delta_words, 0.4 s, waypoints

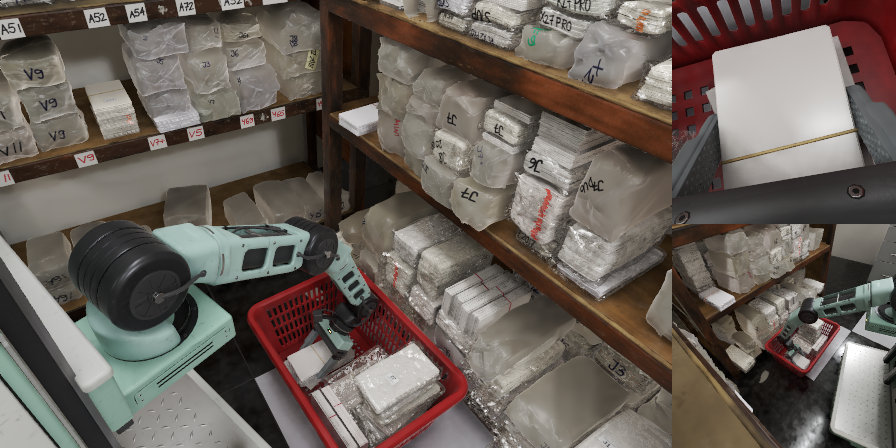R -65 1077 732, -58 73 -35, -51 0 86, 88. Camera 1108, 0 63 78, 100 0 0

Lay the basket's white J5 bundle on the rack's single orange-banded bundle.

R left 1 up 11 near 1 tipaway 0 close 7
